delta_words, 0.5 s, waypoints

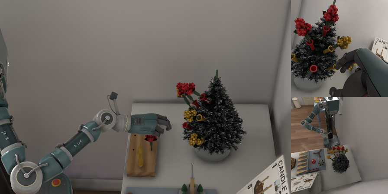R -26 1299 1137, 50 82 26, 86 -48 -15, 41, tips 15 19 124, 24 74 125, 6 75 125, -9 40 66, -21 39 60. Camera 1530, -4 71 71, 100 6 0

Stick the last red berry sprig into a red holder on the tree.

R left 44 down 23 away 44 tipnear 14 ccw 15t500500500i500499500m500500500r500500500l500500499
